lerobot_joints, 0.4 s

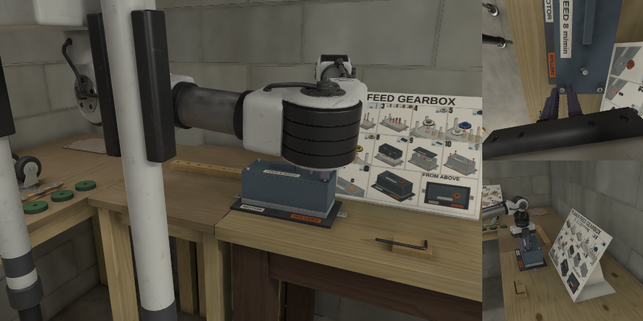R joints 102 86 -85 118 89 -96 93, 554 -295 117, 0 1 -100, 97 22 0, 15. Torso joints 642. Base. Camera -237 -459 399, 86 41 -31, 42 -91 -1
{"j1.pos": 102.0, "j2.pos": 85.9, "j3.pos": -84.7, "j4.pos": 117.6, "j5.pos": 89.5, "j6.pos": -96.4, "j7.pos": 92.5, "grip.pos": 14, "t1.pos": 641.8, "forward.pos": 0.0, "left.pos": 0.0, "turn_left.pos": 0.0}

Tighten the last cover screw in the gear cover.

{"j1.pos": 102.0, "j2.pos": 85.8, "j3.pos": -84.8, "j4.pos": 117.6, "j5.pos": 89.4, "j6.pos": -96.4, "j7.pos": 92.5, "grip.pos": 0, "t1.pos": 641.7, "forward.pos": 0.1, "left.pos": 0.0, "turn_left.pos": 0.0}
